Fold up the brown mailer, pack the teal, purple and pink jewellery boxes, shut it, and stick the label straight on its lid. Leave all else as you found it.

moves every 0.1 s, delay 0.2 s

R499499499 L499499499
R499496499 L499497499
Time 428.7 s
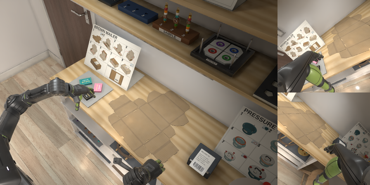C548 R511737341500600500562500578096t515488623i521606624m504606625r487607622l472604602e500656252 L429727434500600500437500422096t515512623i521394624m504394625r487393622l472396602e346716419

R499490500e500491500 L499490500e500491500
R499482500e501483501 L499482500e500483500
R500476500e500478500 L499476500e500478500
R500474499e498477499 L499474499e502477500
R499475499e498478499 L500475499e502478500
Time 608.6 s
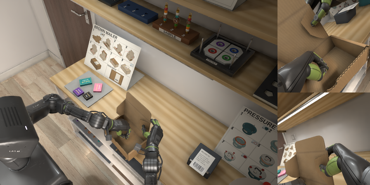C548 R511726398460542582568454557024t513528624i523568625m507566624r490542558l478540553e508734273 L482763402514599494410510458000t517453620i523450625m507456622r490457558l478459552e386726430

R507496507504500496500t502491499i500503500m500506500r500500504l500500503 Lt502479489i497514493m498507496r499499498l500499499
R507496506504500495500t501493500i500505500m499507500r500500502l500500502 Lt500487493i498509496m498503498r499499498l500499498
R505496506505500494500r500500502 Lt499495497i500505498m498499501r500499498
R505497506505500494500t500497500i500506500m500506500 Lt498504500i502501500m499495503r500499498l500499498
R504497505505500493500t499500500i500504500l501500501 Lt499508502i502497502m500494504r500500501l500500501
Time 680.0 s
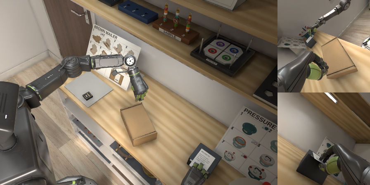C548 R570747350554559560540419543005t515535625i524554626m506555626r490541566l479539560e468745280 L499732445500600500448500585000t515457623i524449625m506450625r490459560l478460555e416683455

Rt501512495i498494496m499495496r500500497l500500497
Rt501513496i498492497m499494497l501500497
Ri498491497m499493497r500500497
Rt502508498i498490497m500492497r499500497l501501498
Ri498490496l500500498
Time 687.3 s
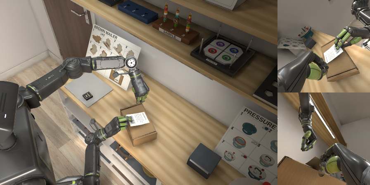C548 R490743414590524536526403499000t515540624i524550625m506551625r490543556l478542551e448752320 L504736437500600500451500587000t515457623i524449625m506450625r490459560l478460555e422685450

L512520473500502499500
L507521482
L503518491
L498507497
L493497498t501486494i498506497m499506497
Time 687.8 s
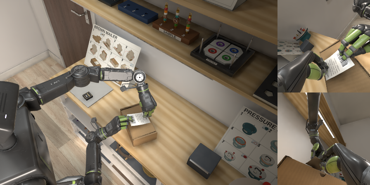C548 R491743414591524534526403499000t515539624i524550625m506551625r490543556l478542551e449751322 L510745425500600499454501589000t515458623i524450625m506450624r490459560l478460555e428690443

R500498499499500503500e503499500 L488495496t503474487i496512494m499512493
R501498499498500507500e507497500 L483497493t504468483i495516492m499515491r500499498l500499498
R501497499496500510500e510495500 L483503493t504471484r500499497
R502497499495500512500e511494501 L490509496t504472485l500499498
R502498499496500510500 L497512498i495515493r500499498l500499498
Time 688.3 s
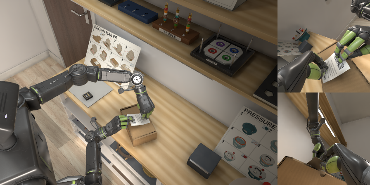C548 R491743414589531534533406501000t515540624i524550625m506551625r490543556l478542551e451750322 L505745423500600500453501589000t516453622i524450625m506452624r490458559l478459553e422690449

Re505497502 Li495513493
Li495513494r500499499
Lt504479489i500511495m499510494r499499498l500499498
L499510499501501501500t502488494i500508497m499505497
Lt500498498i498498501m499501500r500499498l500499498
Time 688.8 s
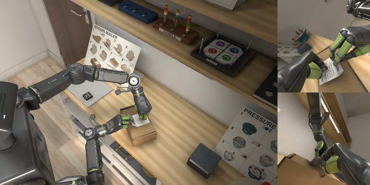C548 R491743414585542532543410505000t515539624i524550625m506552625r490543556l478542551e453749322 L504746422501600499453502588000t515452622i524451624m506452624r490457556l478458551e422690449

Lt499504500i499496502m499498501
R501498499t501506498i499497499m500497498 Li501496502m500498502r500501501l501501502
R501496499t500501500i500499500m500499500e505497501 Lr500502503l501502504
R501495499t500498500i500502500m500502500e508495502 Lt500502500i502496502m499497502r500502504l501502504
R501496499t500497500i500505500m500505500e508494502 Li502495502r500501503l501502503
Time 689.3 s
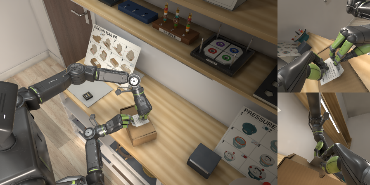C548 R491743414585542532543410505000t515537624i524550626m506552625r490543556l478542551e454748322 L504746422501600499454501589000t514455622i524453624m505452624r490457556l478458551e422690449

R501496498t500501499i500502500m500502500e507495501 Lr500501502
R501496498t500500499i500503500m500503500e507495501 Lt499501500r500500502
R499496498t500495499i500511500m500508500r500498502l500499501e507495501 Li503494502r500500501l500500501
R498495497t500494499m500509500r500498506l501498505e507495502 Lt499502500m499496502
R493495496t500495499r500500505l500499504e506496501
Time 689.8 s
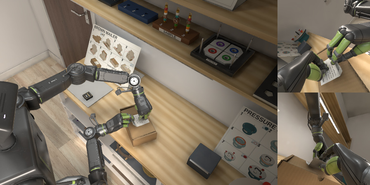C548 R492741414585542532543410505011t515530625i524555625m506557625r490542556l478542551e458745323 L504746422501600499454501589000t514456621i524454624m504452624r490458560l479460554e422690449

R487496494r500500503l501499506e506495501 Li503493502m499495502
R481495492r500500502l501499504e507494502
R479495491t501504499i499500500r500500502e504497502 Lt499502500m499495503
R482496493t501505499r500500502e499500501
Rt500506499r500500502l500500501
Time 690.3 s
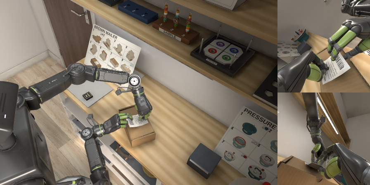C548 R487740411585542532542410505027t515522625i524564625m506564625r490541563l479539558e462743323 L504746422500600499454501589000t514456621i525453625m504452624r490458560l478460555e422690449

Rt500507499r500500502 Lt499502500
R494497499r500500502
Rt500506499
Rr500499501 L499511502
Rt499505499 L499513502
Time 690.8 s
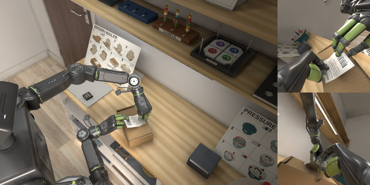C548 R484739411585542532542410505023t515526625i523564625m506564625r490541565l478539559e462743323 L504746422500600499454501589000t514457620i525452625m504452624r490458560l478460555e422690449

R495498499 L500514502
R491499498 L501514502
R488499497 L502514503
R486498496
R485499495t500502499 Lt499502500
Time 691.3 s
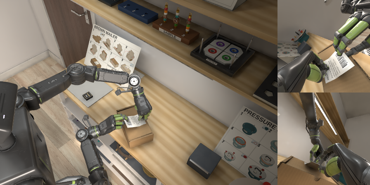C548 R483740410585542531542410505022t515526625i523564625m506564625r490540566l478539559e461743323 L504746422500600498454502589000t514458621i525453625m504453623r490458560l478460555e423691449

R491502496t500500501 Lm499494504
R495501498
hold
hold
Li501495501
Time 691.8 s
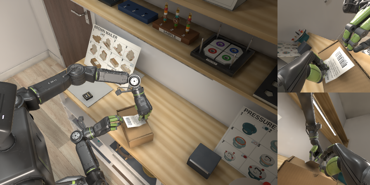C548 R477739408585542532543410505019t515530625i523564625m506564625r490540566l478539559e459745323 L504746422501600499454502589000t514458620i525453625m504453624r490458560l478460555e423691449

hold
hold
hold
R503501500
R504502501 Lm499493504
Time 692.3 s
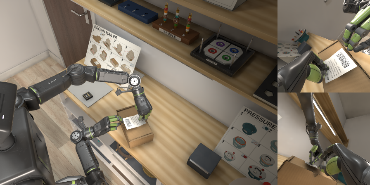C548 R477739408585542532543410505019t515530625i523564625m506564625r490540566l478539559e459745323 L504746422501600499454502589000t514459620i524453625m504453623r490458560l478460555e423691449

hold
hold
hold
R505497478497494501500e510507470 L500506503
R508494456494487502500e523506440 L499499502e499494502
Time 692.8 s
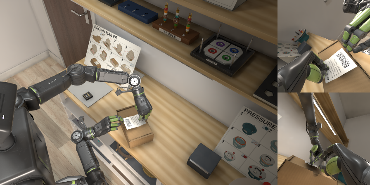C548 R478740409585542532543410505019t515530625i523564625m506564625r490540566l478539559e459745323 L504746422501600499454502589000t514459620i524453625m504453623r490458560l478460555e423691449

R510493445493485503500e530497427 L493495498i501497501
R510491446494485502500e530485429 L486493494
R515491452494487502500e528476432 L483497493t502488496i499503498m500504497r500500501
R524491458495489503500e524469436 L484502494t504475490i497510495m500512492r500500499
R533491464496492504500e520463440 L490508497t505471486i496512493m500515490r500499498l500499498
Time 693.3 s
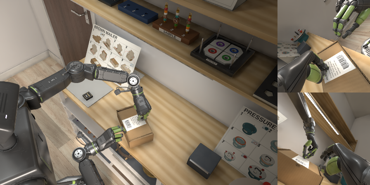C548 R482737386574549546542413525019t515530625i523564625m506564625r490540566l478539559e473741287 L501744421500600500454500589000t513459620i525451625m503447627r490458560l478460555e418688453

R539492467497493504500e515458443 L496509499t503483492i498505497m502508495l501499498
R541492468497493504500 L495499498t501494498i499500499m501504499r500499497l501499498
R538492470497494504500 L490493496t498502501i500497501m498500501l500499498
R522493481 L486493495t499511504i502493503m502496503r499499498
R507496493500499501500 L483499494t498510503
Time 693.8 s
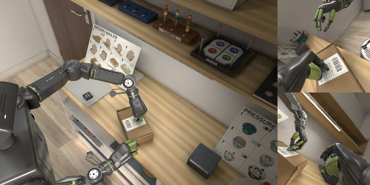C548 R501733368563557553544418537019t515530625i523564625m506564625r490540566l478539559e480719257 L496746419500600500454500589000t514447618i524455623m503453623r490457558l479459552e415688455

R499499500 L488507497r500501501l501501501
L495510499t497509503r500501503l501501502
L494500498t497509502r500501503l501501503
L489493497i502496501r500501502
L485494495t496509502
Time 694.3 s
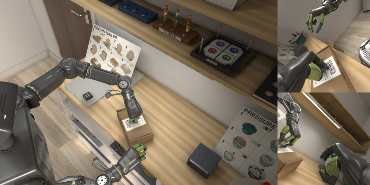C548 R505731365561559554544419539019t515530625i523564625m506564625r490540566l478539559e480717254 L490746417500600500454500589000t515450618i525452625m504452624r490458559l479459553e411688458

L484500494i502496501
L489508496r500500501
L495509498
L498496501i503495502e501495500
L498485502
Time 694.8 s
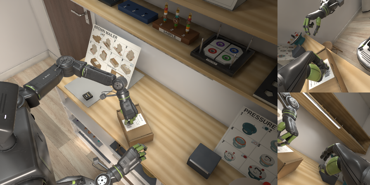C548 R505731365561559554544419539019t515530625i523564625m506564625r490540566l478539559e480717254 L485746415501600500454501589000t515451618i525453625m504453624r490459560l479459554e407688460

L499484501
Lt495507502
L499498500i499500500
Li498501499
Lt497512502i498500500m500497501r500501506l500502505
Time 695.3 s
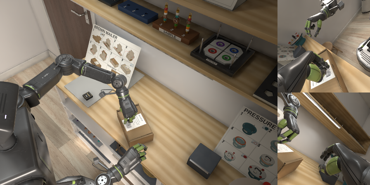C548 R505731365561559554544419539019t515530625i523564625m506564625r490540566l478539559e480717254 L485742415500600500454500589000t515455619i528447626m504451625r490459561l479459554e406685461

Li499500500
R498498500 Li499500500m500499500r500501504l500501504
R497498500 Lt501503502i499501500m501501500
Lt502501502i499501500
Lt502503501i499502499m501501499
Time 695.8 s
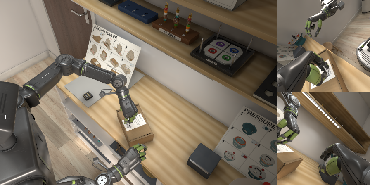C548 R505731365561559554544419539019t515530625i523564625m506564625r490540566l478539559e480717254 L485742415500600500454500589006t511468621i526448626m505447626r490460566l478461559e406685461

Lt503488497i497508497m500507496r500500498l500500499
Lt504475491i495513494m499513492r500500497l501500497
Lt505469487i495514493m499515491r500500497
L499498501t503480491i497510495m498510494r500500497l501499497
L495488511500496500500t502488495i499506497m497506497r500500497l501499497
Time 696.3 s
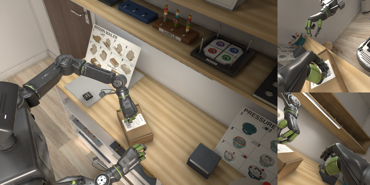C548 R505731365561559554544419539019t515530625i523564625m506564625r490540566l478539559e480717254 L485742415500600500454500589000t514460621i523455624m508453623r490460564l479461558e406685461

L492477523500492500500t502494497i501504498m498503498l500500498
L491478525500492500500t502496498i503502499m499500499r500500499l501500500
L493488520500493500500t501504501i502492501m500493501r500500502l500500502
L495493515501493500500t500509503i503486502m500487503r500500504l500501503
L495494514501493500500t500511503i502485502m500486503r500500504l500501503
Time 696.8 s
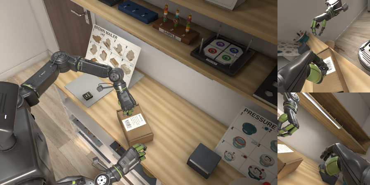C548 R504731365561559554544419539019t515530625i523564625m506564625r490540566l478539559e480717254 L482735424500600499445500584000t514459620i523453624m505452623r490460561l479461555e399682464

L495494515500493500500t500509502m501490501r500499503
L494494515500493500500t500506501i499493500m501493500r500500502l500500502e488495504
L494493515500493500500t500504501e490493503
L495493515500494500500t501505501i499495500m501495500
L495494515500493500500i500496500
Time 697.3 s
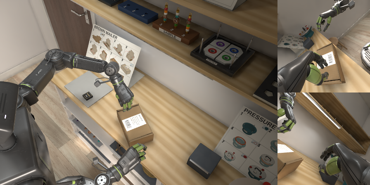C548 R505731365561559554544419539019t515530625i523564625m506564625r490540566l478539559e480717254 L479732432500600500435500576021t514471623i524436626m505435626r490460566l479461559e392679466

L495493515500493500500t501505501i500495500m500495500
L494494514500493500500t500503500
L494494514500493500500t500504500i500496499m500496499
L495494515501493500500t500503500i500497499m500497499
L495493515501494500500t500504500i500496500m500496500
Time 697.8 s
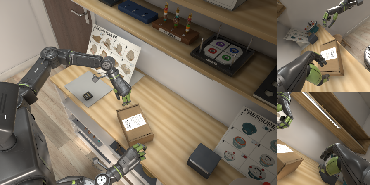C548 R505731365561559554544419539019t515530625i523564625m506564625r490540566l478539559e480717254 L477729440500600499425500567033t515477624i524429626m506429626r490460566l479461559e386679468

L495493515500493500500t500504500i500496500m500496500
L495493515500493500500t500505500i500495500m500496500
L494494514500493500500t500505500i500496500m500496500
L494494514500493500500t500504500i500496500m500496500
L495493514500493500500t500504500i500496500m500495500
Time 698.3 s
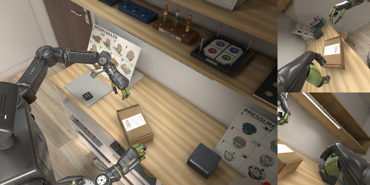C548 R505731365561559554544419539019t515530625i523564625m506564625r490540566l478539559e480717254 L474726449500600500417500556045t515483624i524423625m506423625r490460566l479461559e381678469

L495493514500494500500e493496501
L496496509501496500500e495494500
Le499498500
L499499499500500500500
hold
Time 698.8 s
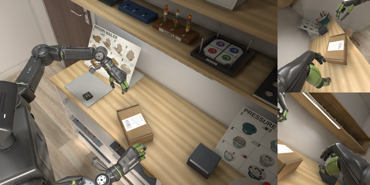C548 R504732365561559554544419539019t515530625i523564625m506564625r490540566l478539559e480717254 L472724456500600500412500548055t514488624i524418625m506418625r490460566l479461559e378677469

hold
hold
hold
hold
hold
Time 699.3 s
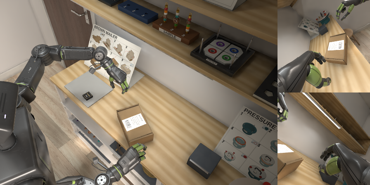C548 R505731365561559554544419539019t515530625i523564625m506564625r490540566l478539559e480717254 L472724455500600500412500548055t514488624i524418625m506418625r490460566l479461559e378677469

hold
hold
hold
hold
hold
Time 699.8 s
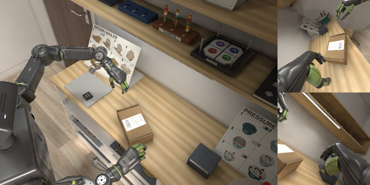C548 R505731365561559554544419539019t515530625i523564625m506564625r490540566l478539559e480717254 L472724455500600500412500548055t514488624i524418625m506418625r490460566l479461559e378677469

done
